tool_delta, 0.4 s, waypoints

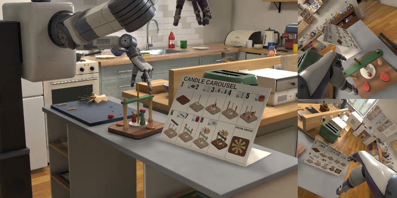R 137 58 1395, 0 100 0, 80 0 60, 96, tips 15 -12 123, 21 106 124, 4 106 125, -13 107 122, -28 104 102. L -35 367 1817, -3 100 -2, -74 -1 67, 70, tips 15 11 123, 16 -105 124, 6 -44 77, -10 -40 66, -21 -39 59. Base. Camera 563, 0 23 97, 100 0 0

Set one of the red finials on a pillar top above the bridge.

R500500500 L498503500500499502489t500488502i499512502m500500497r500500500l501500499 B500500500
